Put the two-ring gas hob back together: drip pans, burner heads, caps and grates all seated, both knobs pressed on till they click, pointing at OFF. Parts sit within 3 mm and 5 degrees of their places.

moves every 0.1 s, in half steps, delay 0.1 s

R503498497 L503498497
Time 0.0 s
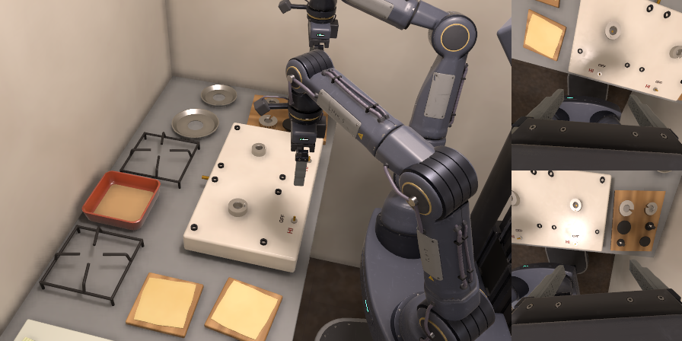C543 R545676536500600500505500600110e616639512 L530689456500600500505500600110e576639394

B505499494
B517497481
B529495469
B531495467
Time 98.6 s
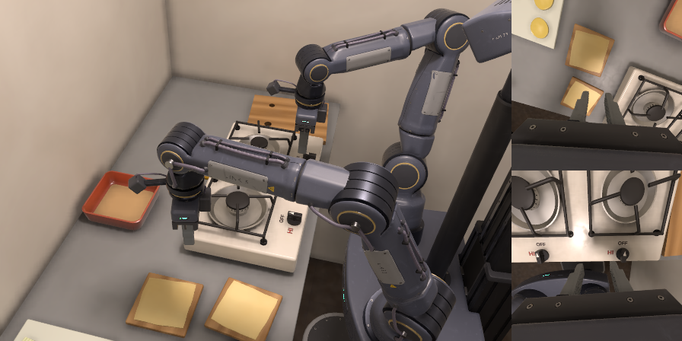C543 R539707503500600500516500599044e617639514 L475704418500600500498500600026e548644389

R508488548501498499500
R504498521
hold
R501498499501500501500
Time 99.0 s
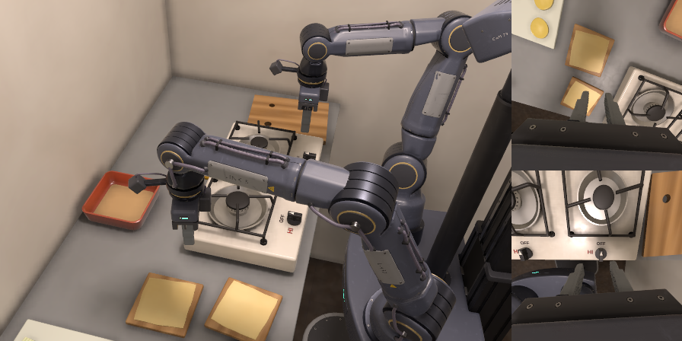C543 R540705512500600500514500599044e618639513 L475704418500600500498500600026e548644389

R501498499
hold
hold
hold
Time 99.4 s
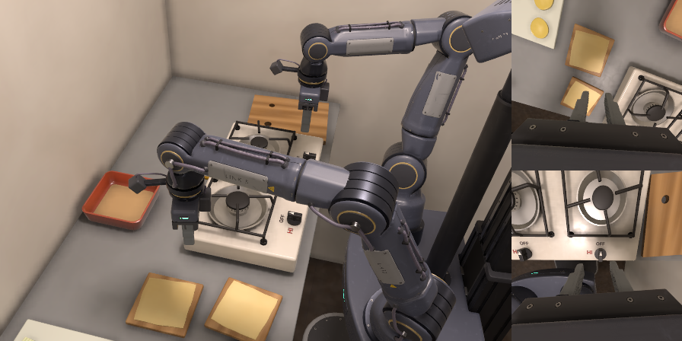C543 R540705512500600500514500599044e618639513 L475704418500600500498500600026e548644389

hold
hold
hold
hold
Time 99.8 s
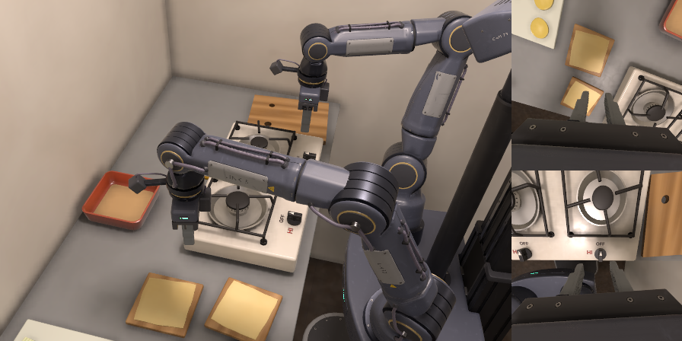C543 R540705512500600500514500599044e618639513 L475704418500600500498500600026e548644389

hold
hold
hold
hold
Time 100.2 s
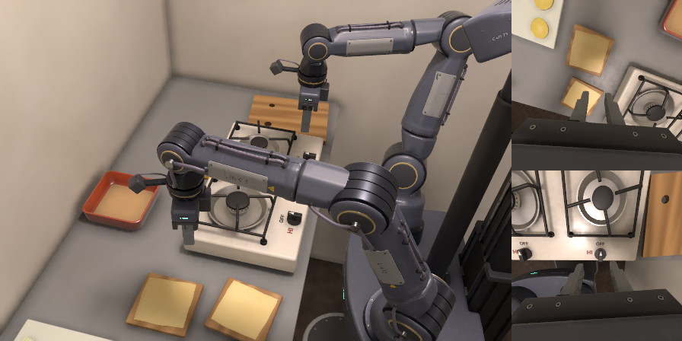C543 R540705512500600500514500599044e618639513 L475704418500600500498500600026e548644389

done
